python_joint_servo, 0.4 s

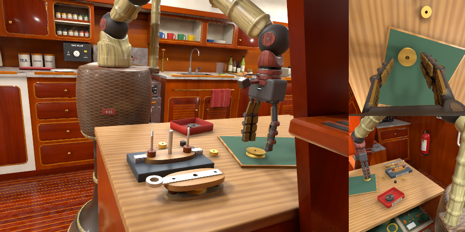R joints -41 54 20 52 0 54 -67, 616 505 58, 0 -1 -100, -95 -31 0, 70. Torso joints 328. Base. Camera 1246 190 285, -96 10 -25, 9 99 6
arm.servo_j([-0.712, 0.943, 0.356, 0.901, -0.007, 0.936, -1.173])
arm.gripper.move(0.070)
torso.move(0.328)
base.move(0.000, 0.000, 0.000)

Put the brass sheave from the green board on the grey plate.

arm.servo_j([-0.709, 0.968, 0.369, 0.896, -0.002, 0.900, -1.179])
